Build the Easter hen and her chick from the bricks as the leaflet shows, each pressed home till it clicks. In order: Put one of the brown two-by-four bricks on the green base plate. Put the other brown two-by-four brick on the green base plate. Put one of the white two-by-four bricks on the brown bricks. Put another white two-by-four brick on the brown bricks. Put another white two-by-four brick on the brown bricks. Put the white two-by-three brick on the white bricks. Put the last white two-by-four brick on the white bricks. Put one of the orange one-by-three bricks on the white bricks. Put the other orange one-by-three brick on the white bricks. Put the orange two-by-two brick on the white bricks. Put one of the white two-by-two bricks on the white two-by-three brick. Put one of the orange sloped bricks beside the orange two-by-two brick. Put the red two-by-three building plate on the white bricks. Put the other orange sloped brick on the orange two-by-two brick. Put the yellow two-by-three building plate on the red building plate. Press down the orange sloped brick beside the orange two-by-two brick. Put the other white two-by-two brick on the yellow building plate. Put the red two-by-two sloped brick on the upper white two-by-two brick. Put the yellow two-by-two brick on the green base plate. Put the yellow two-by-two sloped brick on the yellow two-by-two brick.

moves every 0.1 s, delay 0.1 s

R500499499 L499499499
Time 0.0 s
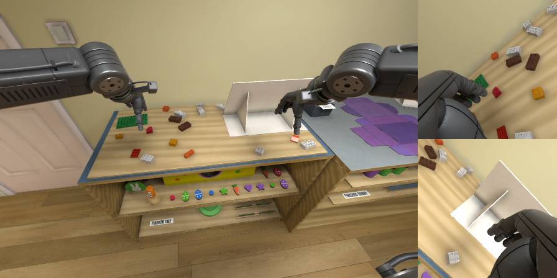C543 R558573348500600500479500598081t513490603i518589604m503590605r489590602l476588586e613516270 L450573352500600500521500402081t513510603i518411604m503410605r489410602l476412586e402524274 E488543

R500495500 L502496498498498499500
R501489502 L505491497496495496500e508492502
R504480507 L512484496491488491500e518483504
R509470514 L520479496485481486500e530474507
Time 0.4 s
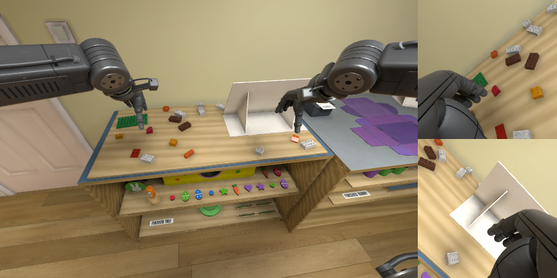C543 R558570349500600500479500598081t513490603i518589604m503590605r489590602l476588586e613515270 L452571352504600496526495403081t513510603i518411604m503410605r489410602l476412586e404521275 E488543

R512467519 L528474498481474481500e541470510
R514469521 L534471502479470477500e547471511
R512477519 L537467505480468474500e548476511
R509487514501500500500 L538465507481467473500
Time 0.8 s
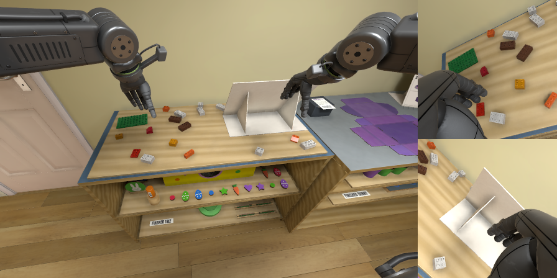C543 R562561356500600499479501598081t513490603i518589604m503590605r489590602l476588586e611514271 L462563352530593480548467419081t513510603i518411604m503410605r489410602l476412586e417512278 E488543

R505495508 L538462507483468472500
L538462506484468472500
L537462505486469471500e521503511
L537462504487469471500e517501507
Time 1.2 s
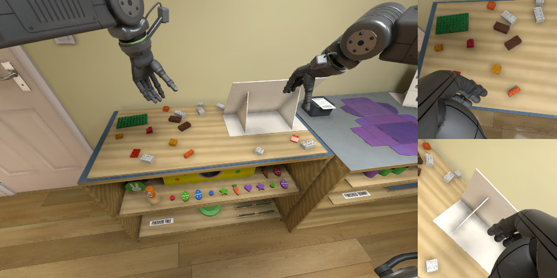C543 R563560358500600500479500598081t513490603i518589604m503590605r489590602l476588586e610514272 L476550354564575481558438447081t513510603i518411604m503410605r489410602l476412586e426512282 E488543

R499499499 L535464501489471472500e510499503
L532468499491474474500e504499500
L525477497493480479500
L517487496495486484500
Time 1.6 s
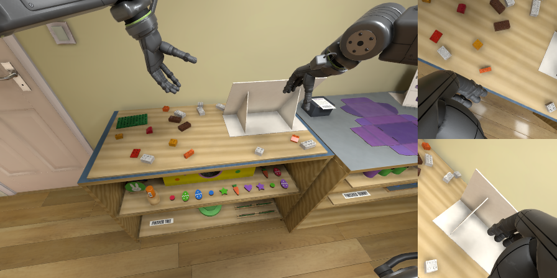C543 R563560358500600500479500598081t513490603i518589604m503590605r489590602l476588586e610514272 L487539356585552497549418471081t513510603i518411604m503410605r489410602l476412586e428511282 E488543

L510495496497491490500
L505498496
L502499497499498498500
hold
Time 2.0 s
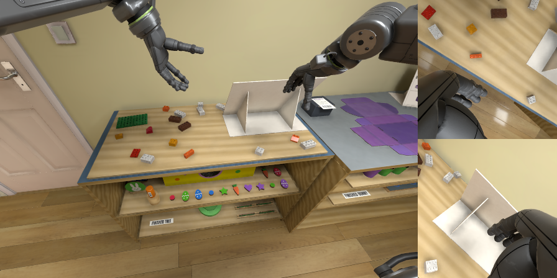C543 R563559358500600500479500598081t513490603i518589604m503590605r489590602l476588586e610514272 L490538355589545502544413477081t513510603i518411604m503410605r489410602l476412586e427511281 E488543

hold
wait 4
R499498497 L498499498
L498499497
hold
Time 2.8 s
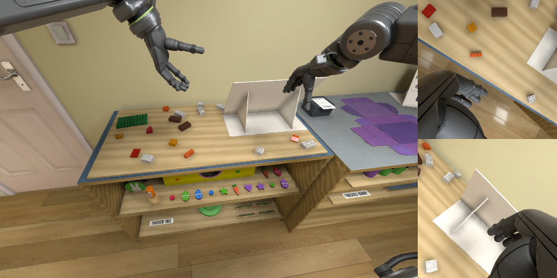C543 R563559358500600500479500598081t513490603i518589604m503590605r489590602l476588586e610514272 L490538355589545502544413478081t513510603i518411604m503410605r489410602l476412586e427511281 E488543

hold
hold
hold
B503499500
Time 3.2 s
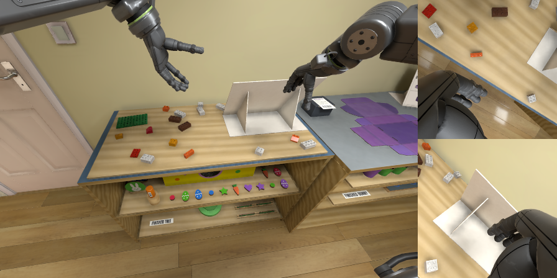C543 R563559358500600500479500598081t513490603i518589604m503590605r489590602l476588586e610514272 L490538355589545502544413478081t513510603i518411604m503410605r489410602l476412586e426511281 E488543

B509495499
L499500500 B518489497
B528483496
B536479495
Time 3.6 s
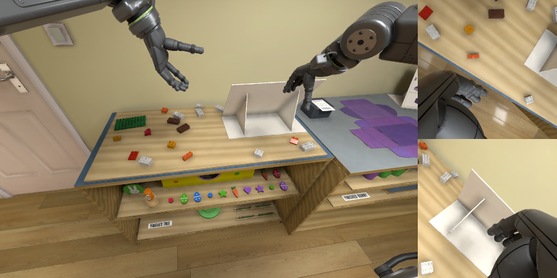C543 R563559358500600501479499598081t513490603i518589604m503590605r489590602l476588586e611514274 L490537355590544502544413478081t513510603i518411604m503410605r489410602l476412586e427511283 E488543

R501501502 B543475494
B549472493
B553469492
B555467492
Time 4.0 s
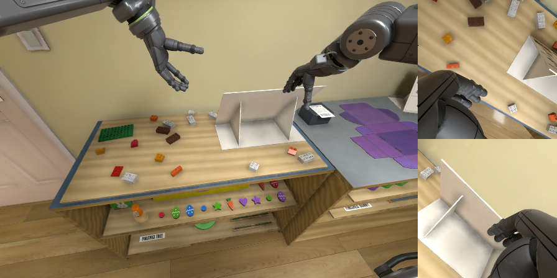C543 R563559358500600500479500598081t513490603i518589604m503590605r489590602l476588586e611513272 L490538355590545502544413478081t513510603i518411604m503410605r489410602l476412586e427511282 E488543

B555467492
B554468492
B552470492
B548472493
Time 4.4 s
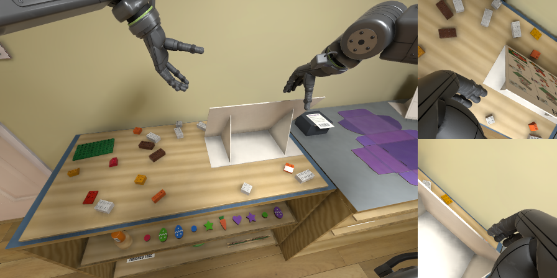C543 R563559357500600500479500598081t513490603i518589604m503590605r489590602l476588586e610513271 L490538355589545502544413478081t513510603i518411604m503410605r489410602l476412586e426511281 E488543

B543475494
B536479495
B528484496
B518489497
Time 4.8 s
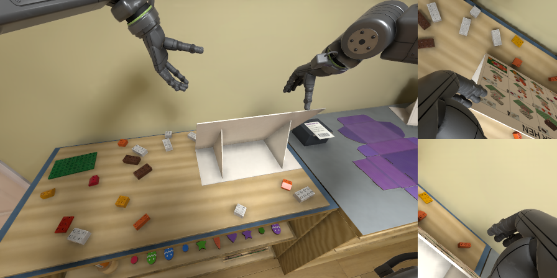C543 R563559357500600500479500598081t513490603i518589604m503590605r489590602l476588586e610513270 L490538354589545502544413478081t513510603i518411604m503410605r489410602l476412586e426510280 E488543

B509495499
hold
hold
hold
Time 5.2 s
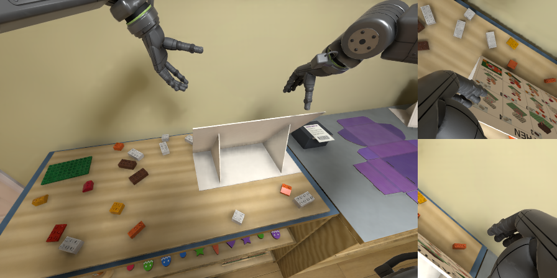C543 R563559357500600500479500598081t513490603i518589604m503590605r489590602l476588586e611513272 L490537354590544502544413478081t513510603i518411604m503410605r489410602l476412586e426510281 E488543

hold
hold
hold
hold
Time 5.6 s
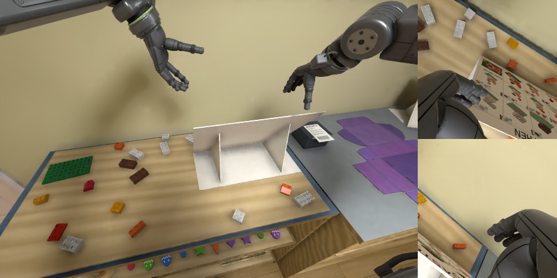C543 R563559358500600500479500598081t513490603i518589604m503590605r489590602l476588586e610513272 L490538355589545502544413478081t513510603i518411604m503410605r489410602l476412586e427511281 E488543

hold
hold
hold
hold
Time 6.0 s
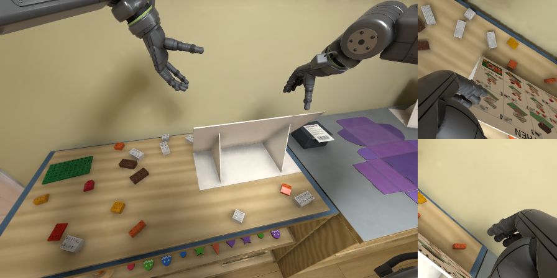C543 R563559358500600500479500598081t513490603i518589604m503590605r489590602l476588586e610513272 L490538355589545502544413478081t513510603i518411604m503410605r489410602l476412586e427511281 E488543

hold
Li501500500r500511501l500503502
Lm501500500r500539494l501520506
Li502500500m502500500r501551474l505547495
Lr502539458l506550470
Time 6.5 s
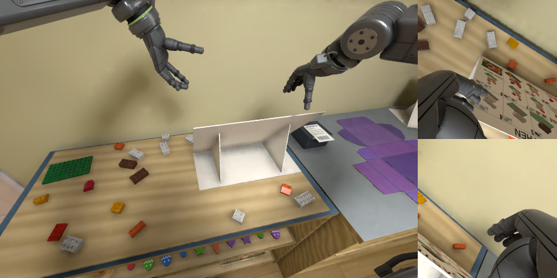C543 R563559358500600500479500598081t513490603i518589604m503590605r489590602l476588586e610513272 L490538355589545502544413478081t513510603i519411604m504410605r489438600l477426591e427511281 E488543

Lr502517462l504531461
Lr500503479l501507471
Lr500501493
Lt500499500i500503501m500501500r500500498l500499496
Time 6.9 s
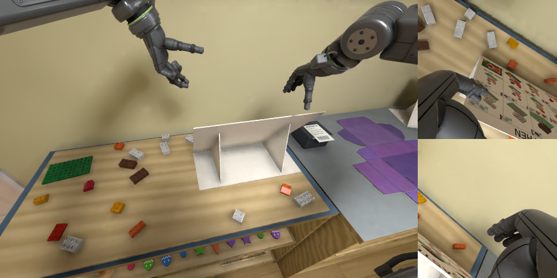C543 R563559358500600500479500598081t513490603i518589604m503590605r489590602l476588586e610513272 L490538355589545502544413478081t513511603i520411604m505410605r491466557l482468553e427511281 E488543

L499504498501503501500t500494501i500508501m500507500
L498510498501506503500t500491501i500507501m500512500
L497523500502514506500t500492501i500505500m500505500
L497537503503521510500t500494500i500504500m500505500
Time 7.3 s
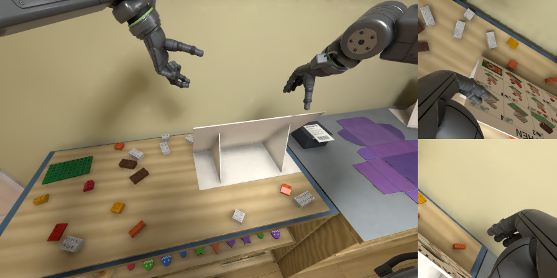C543 R563559358500600500479500598081t513490603i518589604m503590605r489590602l476588586e610513272 L490540355589546499545414476072t513503604i520419606m505419605r491466556l482467550e427512282 E488543

L496550507505528513500t500493501m500503500r500500499
L495558510507533515500t500499500i501500500m500501500e519529522
L494560512509536515500i500501500m500501500e522530522
L494559514510538516500t500501500
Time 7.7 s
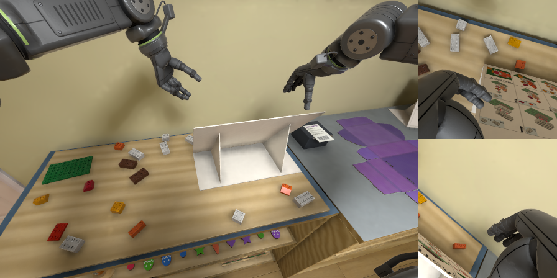C543 R563559358500600500479500598081t513490603i518589604m503590605r489590602l476588586e610513272 L488555357578558476546422457064t513498605i520421606m505422605r491466555l482467550e432520289 E488543

L494557515512539515500
L494555517514539514500
L493554517516540513500
L493552518517540512500
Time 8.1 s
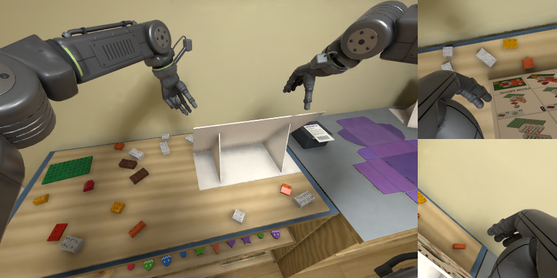C543 R563559358500600500479500598081t513490603i518589604m503590605r489590602l476588586e610513272 L486574361552573457533436431064t513499605i520422605m505422605r491466555l482467550e439531295 E488543

L493550518518541511500e513527508
L494548517519541509500
L494547516521541507500
L494547515522542505500
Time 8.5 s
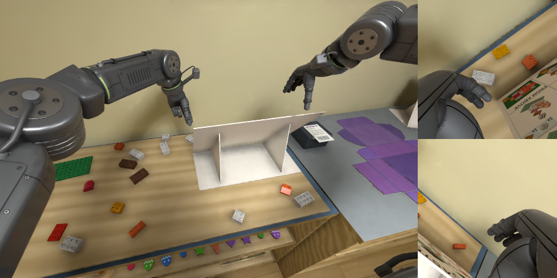C543 R563559357500600500479500598081t513490603i518589604m503590605r489590602l476588586e610513272 L483591367523586455503453412064t513499605i520422605m505422605r491466555l482467550e441540297 E488543

L494547513522542502500
L494547512523543501500
L496548509523543499500
L496549506523543497500e481538498
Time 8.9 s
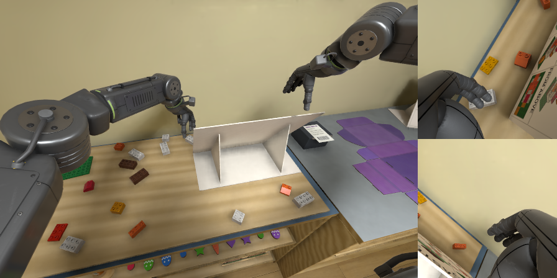C543 R563559358500600500479500598081t513490603i518589604m503590605r489590602l476588586e610513272 L480607372502596471462474411064t513499605i520422605m505422605r491466555l482467550e436549298 E488543

L498548502521539495500
L498546499519535495500
L499540497515527496500
L500532496510518497500
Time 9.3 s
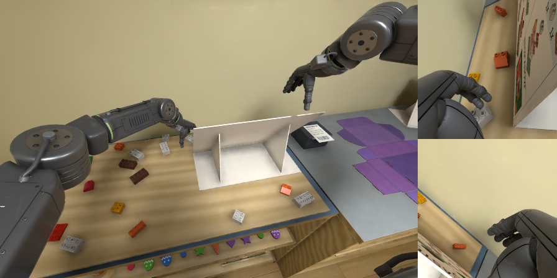C543 R563559358500600500479500598081t513490603i518589604m503590605r489590602l476588586e610514272 L480622374498600493427494432064t513499605i520422605m505422605r491466555l482467550e431562297 E488543

L500521496506510498500
hold
hold
hold
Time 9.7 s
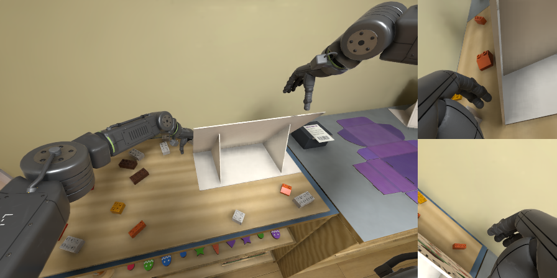C543 R563559358500600500479500598081t513490603i518589604m503590605r489590602l476588586e610514272 L480629374500600500419500441064t513499605i520422605m505422605r491466555l482467550e430567296 E488543

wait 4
L500498499
hold
hold
hold
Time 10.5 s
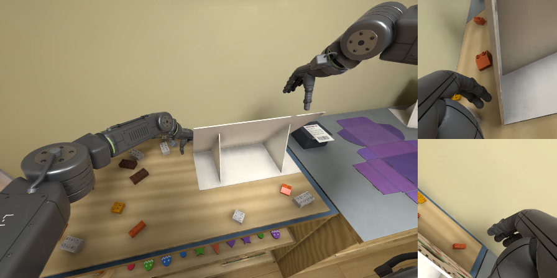C543 R563559358500600500479500598081t513490603i518589604m503590605r489590602l476588586e610513272 L480629374500600500419500441064t513499605i520422605m505422605r491466555l482467550e431567296 E488543

L499499496
L500499494
L501499491
L502499488
L502499485
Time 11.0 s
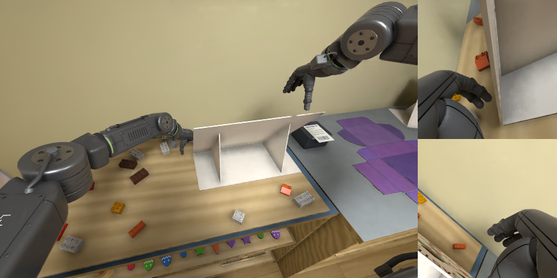C543 R563559358500600500479500598081t513490603i518589604m503590605r489590602l476588586e610513272 L481629373500600500419500441064t513499605i520422605m505422605r491466555l482467550e428566296 E488543

L502499482
L503499480
L503499479e487489497
L503499480
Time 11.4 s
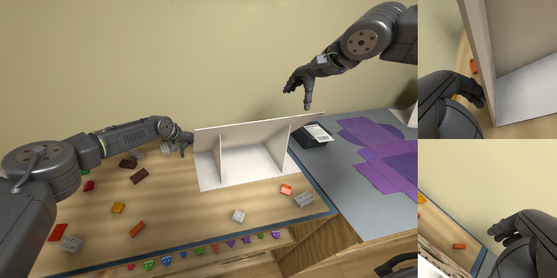C543 R563559358500600500479500598081t513490603i518589604m503590605r489590602l476588586e611514272 L482629367500600500419500441064t513499605i519422605m505422605r491466555l482467550e423563295 E488543

L503499482
L502499486i501501500
L501499490
hold
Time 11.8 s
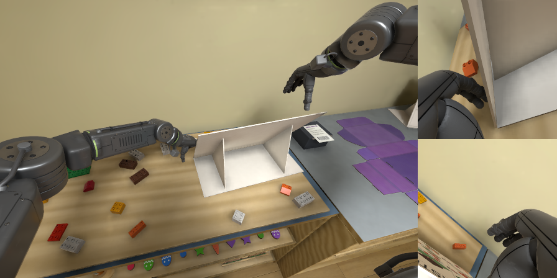C543 R563559358500600500479500598081t513490603i518589604m503590605r489590602l476588586e611514272 L483629363500600500419500441064t513499605i519422605m505422605r491466555l482467550e421560294 E488543

Li501501500
hold
Li501500500
hold
Li500499500
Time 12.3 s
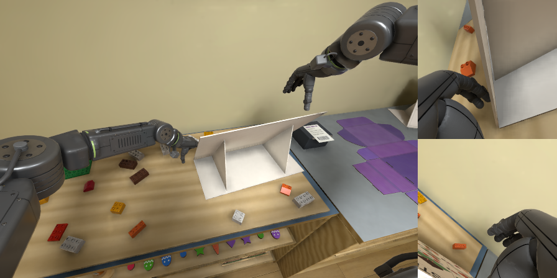C543 R563559358500600500479500598081t513490603i518589604m503590605r489590602l476588586e611514272 L483629362500600500419500441064t513499605i521423605m505422605r491466555l482467550e420560294 E488543

L499499498
L496494497500497500500i499500500
L492488496500492500500
L482482492500482500500
L471481489500472500500
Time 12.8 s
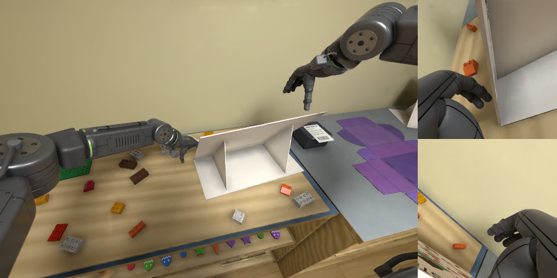C543 R563560358500600500479500598081t513490603i518589604m503590605r489590602l476588586e610514272 L481626361500600500424500435064t513499605i520423605m505422605r491466555l482467550e418556293 E488543

L462482485500463500500e481451487
L457485482500458500500e474468483
L455487481500454499500
L454489483501453499500
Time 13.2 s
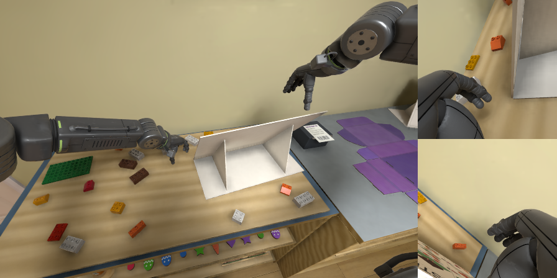C543 R563559358500600500479500598081t513490603i518589604m503590605r489590602l476588586e610513272 L468621356499600499457499410064t513499605i520423605m505422605r491466555l482467550e410543288 E488543

L453491484501452499500
L453493484501451500500
L452496483500451500500e485499489
L452498482500451500500e490498492
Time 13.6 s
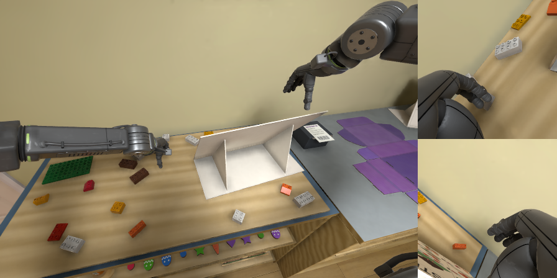C543 R563559358500600500479500598081t513490603i518589604m503590605r489590602l476588586e611513272 L454619351500600500508500400064t513499605i520423605m505422605r491466555l482467550e403543283 E488543

L452500482500452500500
L453503482500453501500e497498497
L457505484500457501500e499500499
L463508486499463501500e501501501
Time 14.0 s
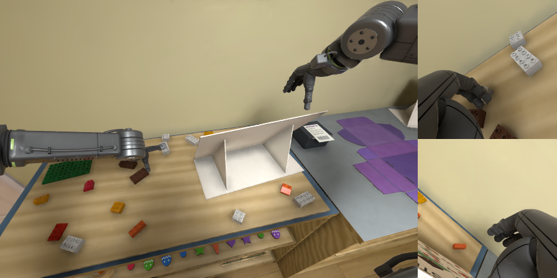C543 R563559358500600500479500598081t513490603i518589604m503590605r489590602l476588586e611513272 L439619346501600501556500417064t513499605i520423605m505422605r491466555l482467550e401542281 E488543

L473510489499472501500e501506502
L481511492499481501500
L489508495
L495505497500495500500
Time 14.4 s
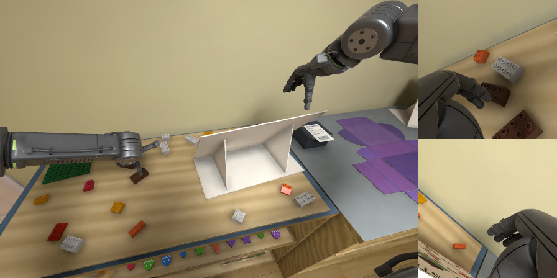C543 R563559358500600500479500598081t513490603i518589604m503590605r489590602l476588586e611513272 L432622344500600500575500434064t513499605i520423605m505422605r491466555l482467550e400543281 E488543

hold
L499501498500499500500
hold
L500499499
L500500499t500499500i500503500m500503500
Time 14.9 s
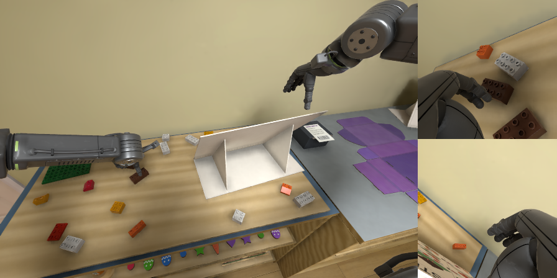C543 R563559358500600500479500598081t513490603i518589604m503590605r489590602l476588586e611513272 L432623343500600500576500435064t513499605i520423605m505422605r491466555l482467550e400544281 E488543

L501504500t500497500i500505500m500505500
L502509500500501500500i500505500m500505500
L502516501t500497500i500505500m500505500
L502521501t500497500i500505500m500505500
L501523500i500505500m500505500
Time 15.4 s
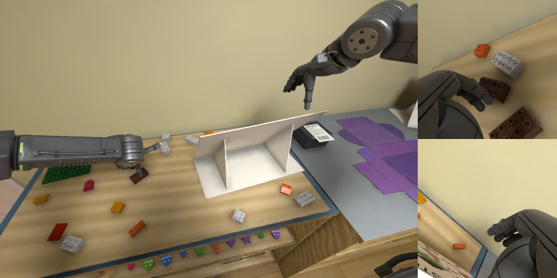C543 R563559358500600500479500598081t513490603i518589604m503590605r489590602l476588586e611513272 L432626344500600500576500435055t513496605i520428605m505428605r491466555l482467550e401545282 E488543

L501521499t500497500i500505500m500505500
L500516499t500497500i500505500m500505500
L500511499t500497500i500505500m500505500e505504504
Lt500497500i500505500m500505500e504501503
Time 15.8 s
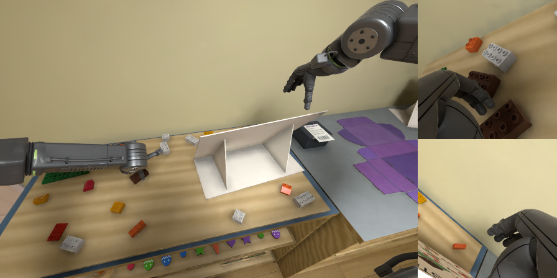C543 R563559358500600500479500598081t513490603i518589604m503590605r489590602l476588586e611513272 L433633344500600500575500434044t513492605i520436605m505435605r491466555l482467550e403550284 E488543

L500503499t500497500i500505500m500505500
Lt500496500i500505500m500505500
Lt500495500i500505500m500505500
Lt500495500i500505500m500505500
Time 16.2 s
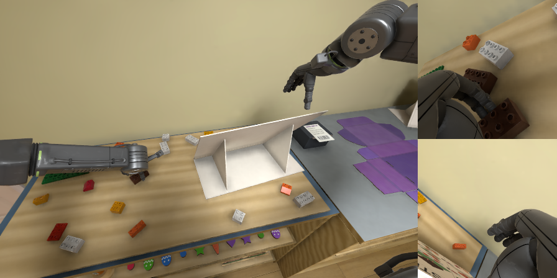C543 R563559358500600500479500598081t513490603i518589604m503590605r489590602l476588586e610513272 L433634344500600500575500434034t513488605i520442605m505441605r491466555l482467550e403550284 E488543

Lt500494500i500505500m500505500
Lt500498500i500502500m500501500
Lt500487498i499505499m500505498l501500499
Lt502476493i499510496m500510495r500500497l501500498
Lt503469489i498515494m499514493
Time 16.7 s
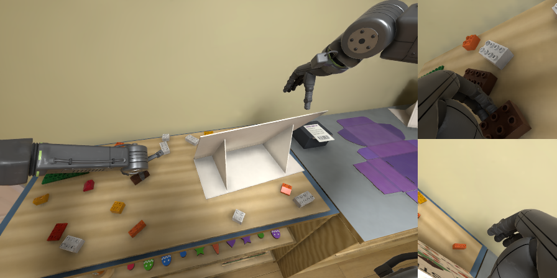C543 R563559358500600500479500598081t513490603i518589604m503590605r489590602l476588586e610513272 L433634344500600500575500434028t513485605i520445606m505445605r491466555l482467550e403550284 E488543

Lt503470490l501500498
Lt503469490i498517495m499515494r500500498l500500498
L499496499r500500498
L498489499r500500498l500500498
